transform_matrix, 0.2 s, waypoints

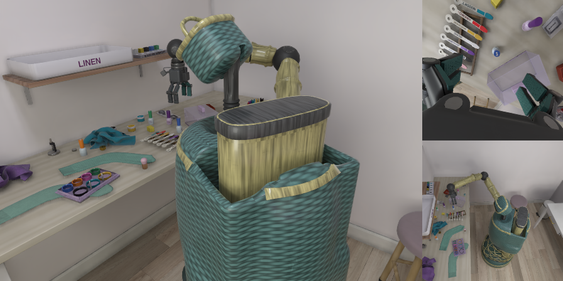R 711 -112 176, 1 0 -100, 60 -80 0, 112. Base. Camera -613 392 597, 81 -40 -42, -46 -89 -4
matrix: 0.797 0.604 0.010 0.711 0.604 -0.797 0.003 -0.112 0.010 0.004 -1.000 0.176; gripper: 0.112
base: 0.000 0.000 0.000

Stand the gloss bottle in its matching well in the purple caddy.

matrix: 0.780 0.604 0.166 0.775 0.590 -0.797 0.126 -0.082 0.209 0.000 -0.978 0.177; gripper: 0.061
base: 0.000 0.000 -0.001
